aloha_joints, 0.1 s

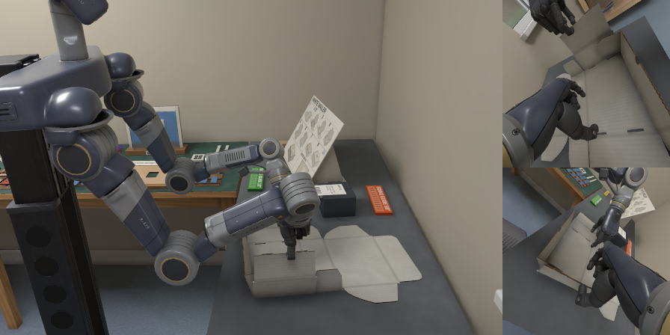R joints 9 35 1 81 39 -114 -78, 488 -166 145, 0 -2 -100, 7 100 -2, 20, tips 17 20 109, 17 67 107, 7 44 68, -10 43 60, -22 40 54. L joints 5 30 -18 75 42 -84 -60, 510 42 74, 1 -2 -100, -26 97 -2, 44, tips 15 -7 122, 14 -90 124, 6 -43 74, -10 -40 66, -21 -39 60. Torso joints 599. Base. Camera 353 -1031 749, 6 91 -40, 100 -9 -5
[0.090, 0.523, -0.318, 1.311, 0.740, -1.471, -1.041, 0.46, 0.015, -0.007, 0.122, 0.014, -0.090, 0.124, 0.006, -0.043, 0.074, -0.010, -0.040, 0.066, -0.021, -0.039, 0.060, 0.148, 0.619, 0.010, 1.417, 0.686, -1.989, -1.358, 0.21, 0.017, 0.020, 0.109, 0.017, 0.067, 0.107, 0.007, 0.044, 0.068, -0.010, 0.043, 0.060, -0.022, 0.040, 0.054, 0.599, 0.000, 0.000, 0.000]

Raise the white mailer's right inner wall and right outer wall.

[0.118, 0.394, -0.278, 1.547, 0.602, -1.455, -0.800, 0.38, 0.016, -0.011, 0.115, 0.016, -0.078, 0.108, 0.006, -0.043, 0.075, -0.010, -0.040, 0.066, -0.022, -0.039, 0.060, 0.074, 0.649, -0.012, 1.345, 0.711, -1.902, -1.304, 0.42, 0.014, 0.007, 0.118, 0.015, 0.082, 0.114, 0.007, 0.043, 0.072, -0.010, 0.042, 0.063, -0.022, 0.039, 0.057, 0.599, 0.000, 0.000, 0.000]
